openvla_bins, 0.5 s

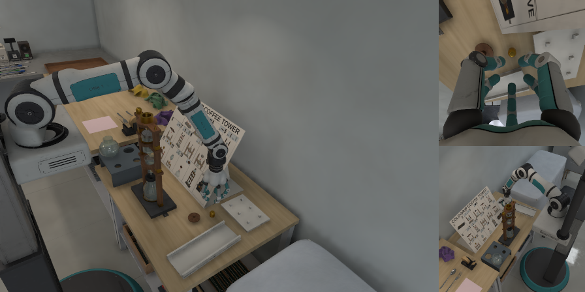R -25 219 1301, -7 84 54, 81 36 -46, 48, tips 0 -32 146, 31 -10 146, 19 26 147, -19 26 146, -31 -10 146. Base. Camera 1012, 6 -84 -54

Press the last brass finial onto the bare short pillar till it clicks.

125 174 158 128 128 128 78 128 128 128 128 128 128 128 128 128 128 128 128 128 128 128 128 128 128
